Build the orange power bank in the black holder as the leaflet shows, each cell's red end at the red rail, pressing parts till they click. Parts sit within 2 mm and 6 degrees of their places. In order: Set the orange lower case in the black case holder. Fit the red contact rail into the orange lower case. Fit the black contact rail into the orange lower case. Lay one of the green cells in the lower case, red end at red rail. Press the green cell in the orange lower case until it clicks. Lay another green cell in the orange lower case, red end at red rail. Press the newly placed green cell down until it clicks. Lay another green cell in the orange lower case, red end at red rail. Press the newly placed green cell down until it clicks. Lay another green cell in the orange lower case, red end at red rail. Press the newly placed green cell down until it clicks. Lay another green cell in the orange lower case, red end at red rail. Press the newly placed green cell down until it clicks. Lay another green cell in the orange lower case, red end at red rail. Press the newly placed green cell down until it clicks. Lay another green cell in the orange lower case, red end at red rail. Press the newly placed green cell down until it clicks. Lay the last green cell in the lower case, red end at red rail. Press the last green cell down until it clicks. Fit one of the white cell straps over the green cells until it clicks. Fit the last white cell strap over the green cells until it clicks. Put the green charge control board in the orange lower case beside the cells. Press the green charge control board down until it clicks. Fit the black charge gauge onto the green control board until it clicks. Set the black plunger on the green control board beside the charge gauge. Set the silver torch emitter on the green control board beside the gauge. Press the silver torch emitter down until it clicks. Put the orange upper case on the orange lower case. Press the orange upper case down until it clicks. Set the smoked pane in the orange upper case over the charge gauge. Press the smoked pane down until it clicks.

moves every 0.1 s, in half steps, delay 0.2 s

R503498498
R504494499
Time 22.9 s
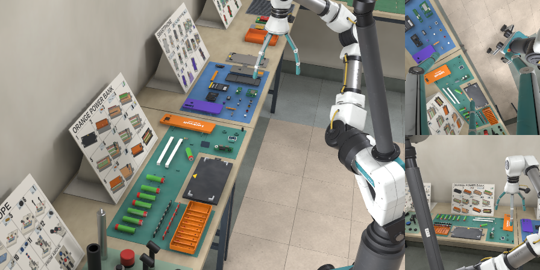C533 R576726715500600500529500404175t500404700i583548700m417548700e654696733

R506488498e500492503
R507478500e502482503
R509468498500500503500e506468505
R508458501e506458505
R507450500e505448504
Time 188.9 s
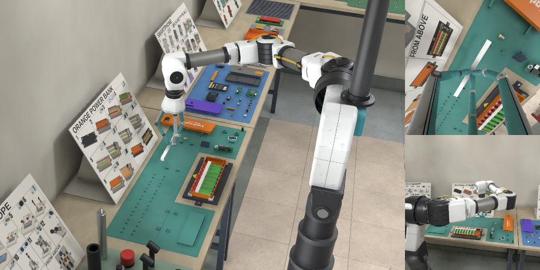C533 R491790678499600500597501475002t500488698i504502699m495503699e575704709

R598500394
R598498394
R598498394
R592498400
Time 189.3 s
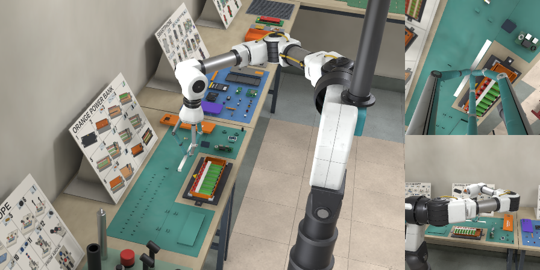C533 R508790660499600500597501474002t500488698i504502699m495503699e580704711

R584500409499502498500
R567502427
R551504444
R529504468
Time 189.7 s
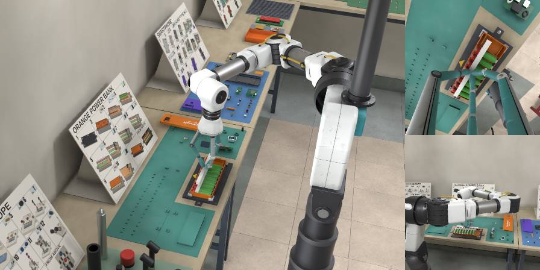C533 R524790643499600500596501474002t500488698i504502699m495503699e580706711

R514502485
hold
hold
hold
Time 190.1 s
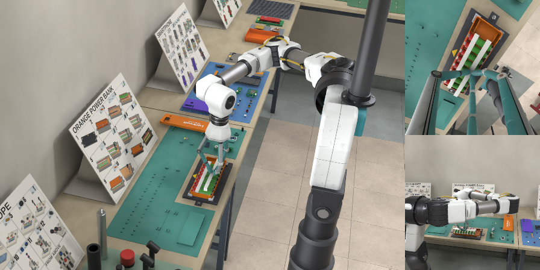C533 R527791640499600500596501474002t500488698i504502699m495503699e580707711

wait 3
R502506496502500499500
R502514496
R502516496
R503514498
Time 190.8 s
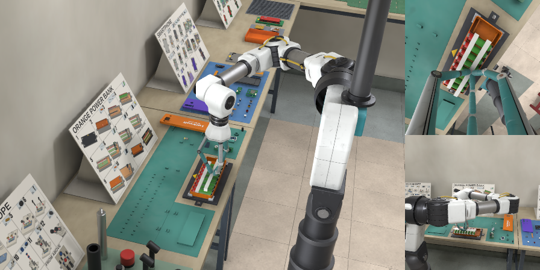C533 R527792640500600500596500474002t500488698i504502699m495503699e579708710

R503512498
R502512499
R500508497
hold
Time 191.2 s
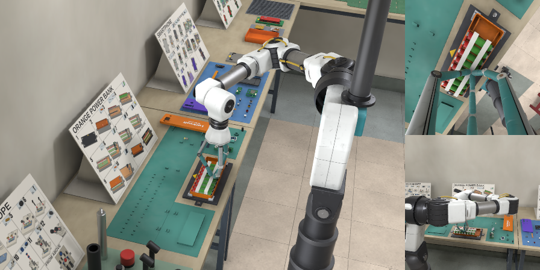C533 R527795640500600500596500474002t500488698i504503699m495503699e579709710

hold
R500506497t500511497i484490492m516491493
R500512497i483490492
R502518499
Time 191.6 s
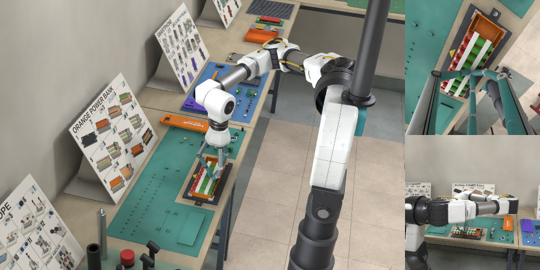C533 R527795640500600500596500474002t500489698i504503699m495503699e579709710

R502524499
R502524499
Re500500500
hold
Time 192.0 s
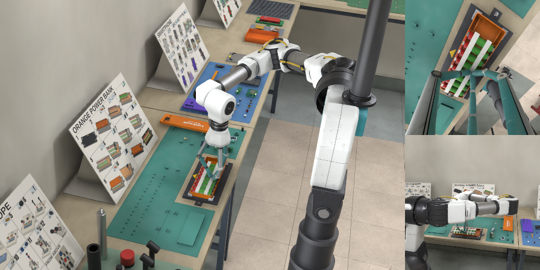C533 R527796640499600500596501474001t500490697i504504699m495504699e579709710

hold
R503522498
R503520498
R503510498
R503500498t500510497i484489492
R500498497t500506498i490493495m510493495
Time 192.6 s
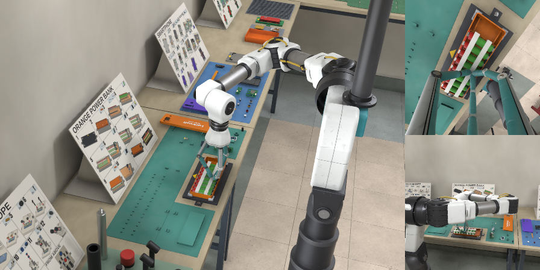C533 R527796640499600500596501474001t500489697i504504699m496504699e579708710

R499498498t500501501i500499499m500499499
Rt500492502i512506501m489506501
R499498498t500491502i513506501m488506501
Rt500489502
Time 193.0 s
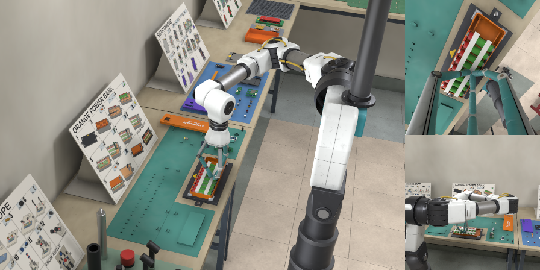C533 R527795640500600500596500474003t500490698i505504699m494504699e579708710

Rt500496501i507503501m494503501
Rt500499500i505502500m495502500
Rt500501500i501501500m495502501
Ri499500500
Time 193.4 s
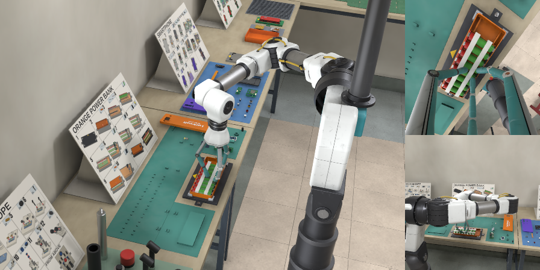C533 R526795640500600500596500474026t500479700i517510700m486509699e579708710

Rt500501500m501500500
Ri499499500m502499500
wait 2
R505482516500480500500
R510468540500458500500t500498500i502501500m499501500
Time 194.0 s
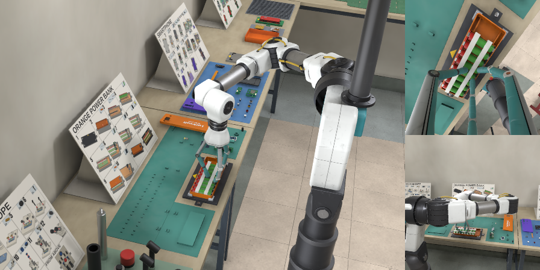C533 R526795640500600500596500474027t500480700i517510700m483510700e579708710

R518468577500428500500t500492500i507504500m493504500
R525480606500406500500t500490500i509505500m491505500
R528492627500390500500
R531496634500384500500
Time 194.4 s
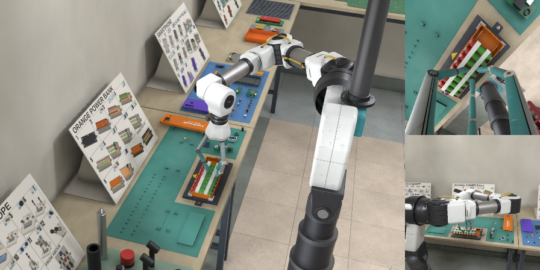C533 R528791649500600500600500502037t500475700i521512700m479513700e589703714

R531498637500382500500
R530498635500382500500
R528498627500388500500
R524498612501400502500
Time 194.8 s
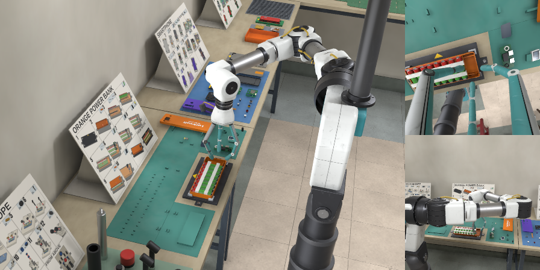C533 R533791673500600500576500565047t500470700i526515700m474515700e608697718

R521502587501420502500
R514508562501442502500
R508508534502464499500
R504504515
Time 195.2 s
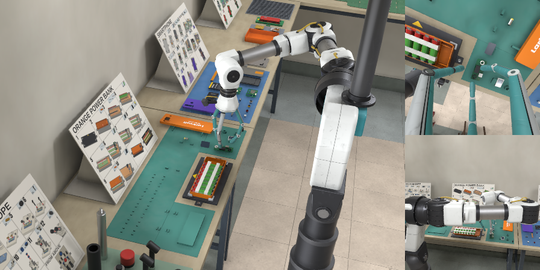C533 R537792692500600500529501596047t500470700i526515700m474515700e619695719

hold
hold
hold
hold
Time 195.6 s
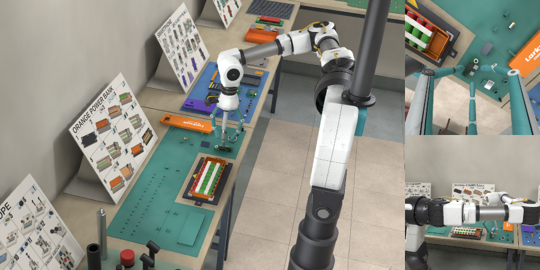C533 R538793695500600500518500598047t500470700i526515700m474515700e619695719

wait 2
R502512496
R503526498
R502534499
R500528497
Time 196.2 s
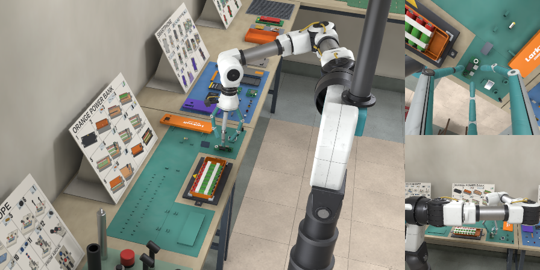C533 R538795695500600500518500598047t500470700i526515700m474515700e619695719

R500520497
R502512496500500503500t500504500i497498500m503498500
R502506499t500506500i495497500m505497500
Rt500506500i495497500m505497500
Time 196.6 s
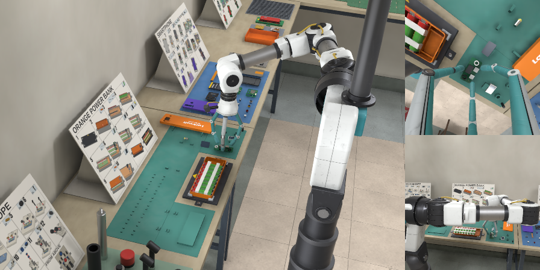C533 R537799695500600500518500598046t500471700i526514700m474515700e618696719

Rt500506500i495497500m505497500
Rt500506500i499500500m501500500
Rt500503498i495498498m505497498
Rt500507497i490494496m511494496
Ri490494497
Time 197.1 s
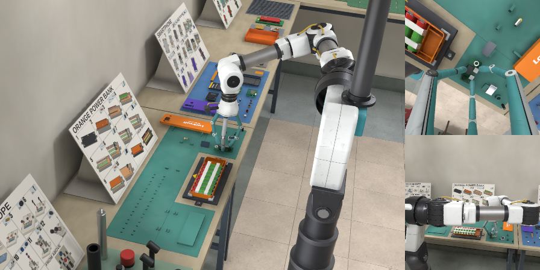C533 R538800695499600500518500598036t500478700i522513700m478513700e618696719

Rt500505499
Rt500505499i492495498m509495498
Rt500507498i490494497m510494497
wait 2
R502498496
R502494496
R500492497
R499484496
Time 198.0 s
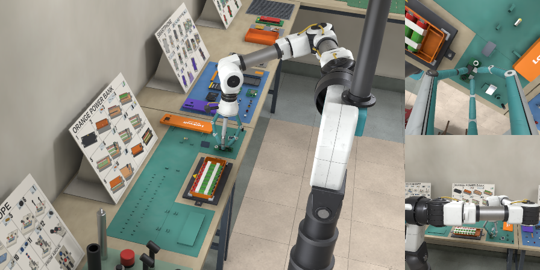C533 R538799695499600500518500598028t500481698i518510698m482511699e618696719

R498468491500502500500
R496452481500504500500
R486450448500506500500e481488502
R474462412500508500500e453500501
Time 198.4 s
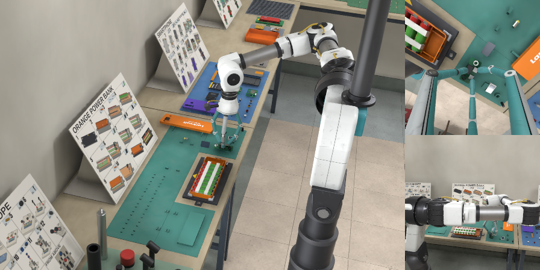C533 R537794694499600500520500598028t500481698i518510698m482511699e619695719

R464478389502508499500e430510500
R464490387500508497500e419518496
R470498405499508498500
R480504427
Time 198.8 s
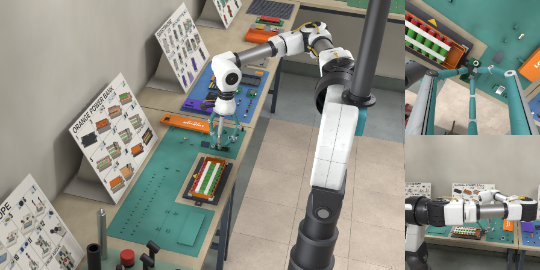C533 R532790678500600500524500597028t500481698i518510698m482511699e608696719

R489504458
hold
R500498493
hold
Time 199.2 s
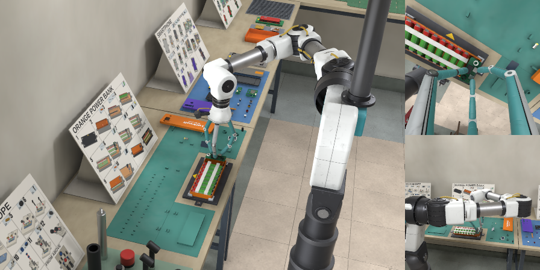C533 R529791669500600500526500597028t500481698i518510698m482511699e601698718

hold
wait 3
R502508499501500502500
R502518499503500500500
R502520499
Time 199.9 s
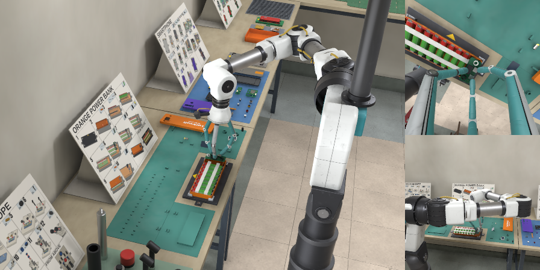C533 R529792669500600499526501597028t500481698i518510698m482511699e601698718

R500514500
R502510499
R502510499
R502510496
